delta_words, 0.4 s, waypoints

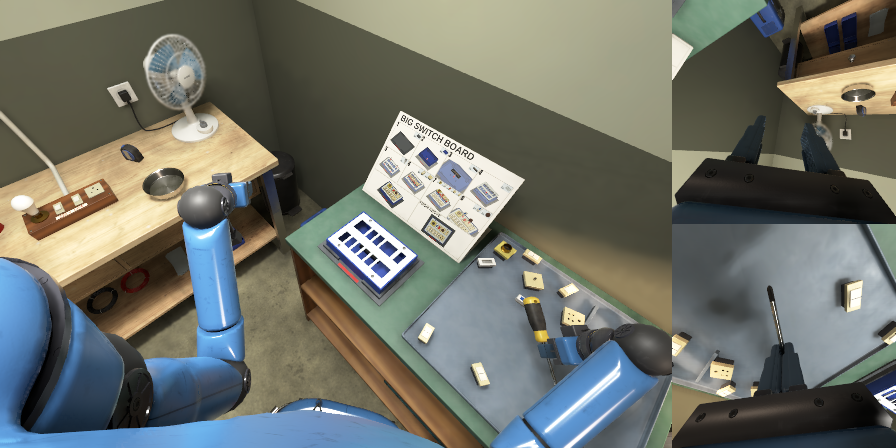R 477 713 174, -4 97 22, -100 -3 -5, 5. L -242 535 503, -7 62 78, -100 0 -9, 50. Base. Camera 824, 0 80 60, 100 0 0

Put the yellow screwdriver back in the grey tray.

R right 106 near 58 tipnear 5 cw 26 tipleft 1 close 5 L near 1 B500500500
